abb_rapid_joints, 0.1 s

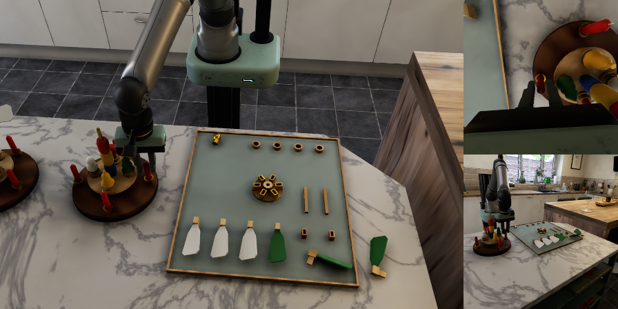R joints 0 43 -17 81 13 58 -28, 634 -112 939, 0 -1 -100, 15 -99 1, 22. Torso joints 521. Base. Camera 1302 162 1699, -69 -6 -72, -9 100 0
MoveAbsJ [-0.2,43.2,-16.8,81.2,13.0,57.6,-27.6], vmax, fine, tool0;
g_MoveTo 22.4;
Set_torso [521.3];
Set_base [0.0,0.0,0.0];

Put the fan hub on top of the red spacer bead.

MoveAbsJ [-0.3,43.0,-16.9,81.1,12.9,57.8,-27.5], vmax, fine, tool0;
Set_base [0.0,-0.1,0.0];
